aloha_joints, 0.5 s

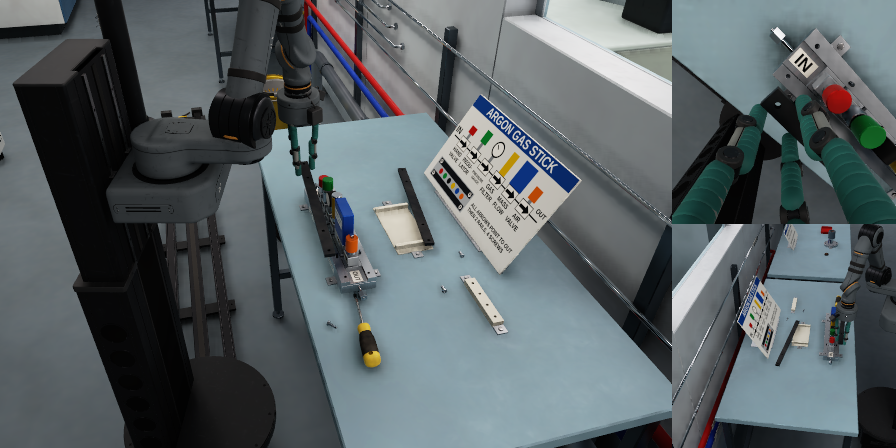R joints 2 -72 23 136 -5 22 143, 308 248 124, 1 3 -100, 98 20 2, 34. Torso joints 816. Base. Camera 404 -993 846, -1 81 -59, 100 1 0
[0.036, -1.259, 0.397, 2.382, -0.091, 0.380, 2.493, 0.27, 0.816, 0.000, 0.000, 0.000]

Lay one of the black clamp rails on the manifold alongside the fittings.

[0.059, -1.293, 0.613, 2.370, -0.057, 0.156, 2.576, 0.00, 0.817, 0.000, 0.000, 0.000]
